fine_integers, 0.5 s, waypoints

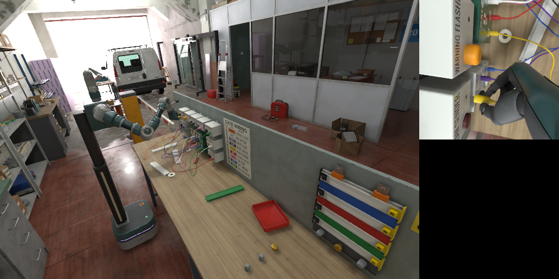R 652 -96 1165, 59 64 -49, -11 -54 -83, 3, tips 15 35 124, 16 60 125, 7 45 64, -10 43 58, -21 42 52. Base. Camera 80 -1814 1763, 40 80 -44, 86 -49 -11
65242,-9581,116543,-20936,4864,-6169,294,1529,3469,12381,1553,6025,12548,692,4501,6423,-995,4251,5773,-2148,4153,5223,0,0,0

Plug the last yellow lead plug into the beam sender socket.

65738,-9671,116606,-20925,4855,-6186,49,1627,4076,12201,1651,5317,12353,688,4506,6443,-1009,4231,5693,-2183,4158,5163,-2,3,-1
